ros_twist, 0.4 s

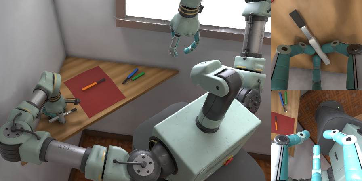R 284 -119 1243, 0 0 -100, -97 23 0, 35, tips 0 -26 146, 22 13 147, -22 13 147. L 526 291 861, 3 4 -100, -100 4 -3, 17, tips 0 20 133, 10 -6 133, -14 -8 133. Base. Camera -146 413 1858, 47 -39 -79, -59 -81 4

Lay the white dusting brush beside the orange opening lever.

right_twist: {linear: {x: 0.000, y: 0.000, z: 0.000}, angular: {x: 0.00, y: 0.00, z: 0.00}}
right_gripper: {position: 0.036}
right_thumb: {thumb_x: 0.000, thumb_y: 0.000, thumb_z: 0.000}
right_index: {index_x: 0.000, index_y: 0.000, index_z: 0.000}
right_middle: {middle_x: 0.000, middle_y: 0.000, middle_z: 0.000}
left_twist: {linear: {x: 0.001, y: 0.000, z: 0.001}, angular: {x: 0.00, y: 0.00, z: 0.00}}
left_gripper: {position: 0.000}
left_thumb: {thumb_x: 0.000, thumb_y: -0.017, thumb_z: -0.010}
left_index: {index_x: -0.007, index_y: 0.005, index_z: -0.011}
left_middle: {middle_x: 0.024, middle_y: 0.014, middle_z: -0.013}
cmd_vel: {linear: {x: 0.000, y: 0.000}, angular: {z: 0.000}}
